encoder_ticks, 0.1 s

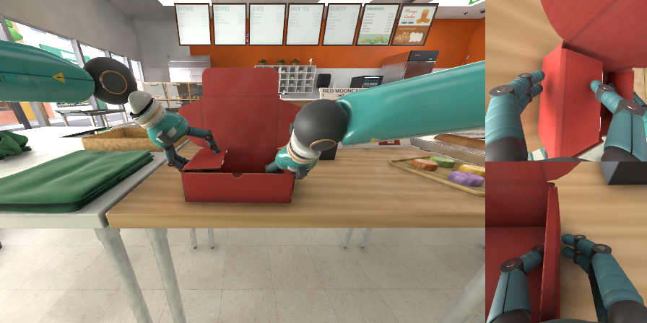R joints 77 44 -80 97 -153 69 -5, 609 -123 27, 72 -5 -69, -1 -100 6, 10, tips 0 -26 145, 12 1 146, -12 1 146. L joints 70 54 -62 90 -106 46 -32, 613 113 73, 47 -46 -76, 0 -86 52, 72, tips 0 47 145, 12 -40 147, -12 -45 146. Torso joints 477. Base. Head 0 22. Camera 200 0 228, 93 0 -37, 0 -100 0
2922,2552,1132,3156,310,2828,1995,10,0,-26,145,12,1,146,-12,1,146,2850,2659,1347,3069,841,2570,1689,72,0,47,145,12,-40,147,-12,-45,146,477,0,0,2048,2048,2299

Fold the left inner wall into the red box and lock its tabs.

2919,2542,1126,3151,287,2840,2009,9,0,-25,145,12,1,146,-12,0,146,2921,2622,1285,3085,714,2688,1776,70,0,47,146,12,-35,147,-12,-45,146,476,0,0,2048,2048,2301
